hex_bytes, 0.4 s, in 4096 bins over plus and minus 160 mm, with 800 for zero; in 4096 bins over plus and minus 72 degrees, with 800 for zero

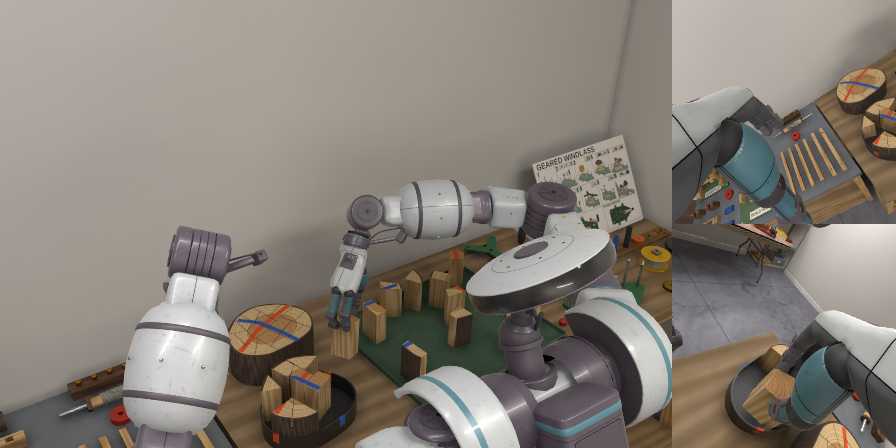R 17 1127 1437, -5 100 -7, -43 -8 -90, 38, tips 21 28 153, 30 85 155, 5 86 154. L -253 852 1063, 0 100 0, 52 0 -85, 119, tips 21 14 152, 30 -130 154, 6 -130 154. Base. Camera 1368, -1 52 86, 100 1 0

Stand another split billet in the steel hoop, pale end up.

75DA4B8507E77EC48ECEA80E8027F9800800800800800800800800800800800800000800800800800800800800800800800800800
